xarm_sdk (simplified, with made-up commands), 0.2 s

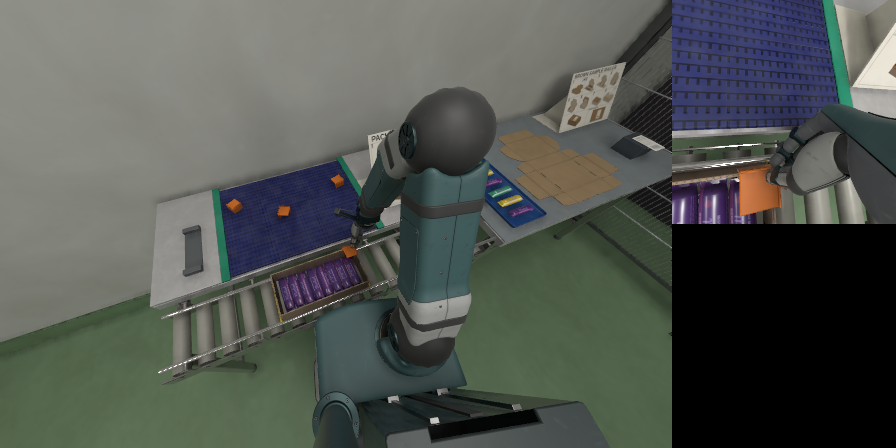R 396 54 896, -41 30 -86, 78 -38 -50, 0, tips 16 39 125, 21 54 124, 4 49 124. Base. Head -7 56. Camera 10 164 1607, 56 -7 -83, -12 -99 0
arm.set_servo_cartesian([396.1, 53.5, 896.3, -149.8, -4.4, 61.3])
arm.set_gripper_position(0)
arm.move_thumb(15.5, 38.7, 124.7)
arm.move_index(21.0, 54.0, 124.0)
arm.move_middle(4.3, 49.4, 124.4)
base.move(0.0, 0.0, 0.0)
head.move(-6.9, 55.9)

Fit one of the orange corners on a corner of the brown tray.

arm.set_servo_cartesian([396.0, 54.0, 896.3, -149.8, -4.4, 61.3])
arm.move_thumb(15.6, 40.1, 124.1)
arm.move_index(21.1, 54.2, 124.1)
arm.move_middle(4.3, 49.7, 124.5)
